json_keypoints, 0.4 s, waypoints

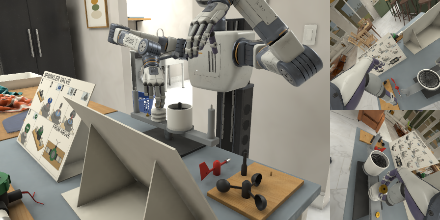R 481 60 144, 0 0 -100, 54 84 0, 27, tips 15 26 124, 24 67 125, 6 68 125, -10 40 66, -21 39 60. L 502 291 347, 0 0 -100, -100 0 0, 96, tips 15 12 123, 21 -106 124, 4 -106 125, -13 -107 122, -28 -104 102. Camera 1124 820 417, -63 -72 -29, -74 67 -3
{"right": {"points": [481.0, 58.9, 263.8, 468.3, 39.9, 143.7, 493.7, 79.2, 143.9], "thumb": [14.8, 25.6, 124.4], "index": [24.1, 67.1, 125.3], "middle": [6.4, 67.6, 125.4], "ring": [-9.7, 39.9, 65.6], "little": [-20.9, 39.2, 59.7]}, "left": {"points": [501.8, 291.4, 467.0, 443.8, 291.4, 347.0, 559.8, 291.4, 347.0], "thumb": [15.0, 12.0, 123.1], "index": [21.1, -105.7, 124.2], "middle": [4.0, -106.2, 125.3], "ring": [-12.6, -106.9, 121.5], "little": [-28.2, -104.4, 102.2]}}

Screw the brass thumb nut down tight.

{"right": {"points": [481.6, 59.3, 263.1, 468.7, 52.6, 143.2, 493.4, 66.4, 143.1], "thumb": [16.0, 35.9, 121.8], "index": [23.1, 62.5, 124.2], "middle": [6.4, 62.7, 123.4], "ring": [-9.7, 39.9, 62.6], "little": [-20.9, 39.2, 56.7]}, "left": {"points": [501.7, 291.4, 467.2, 443.7, 291.5, 347.2, 559.7, 291.5, 347.1]}}
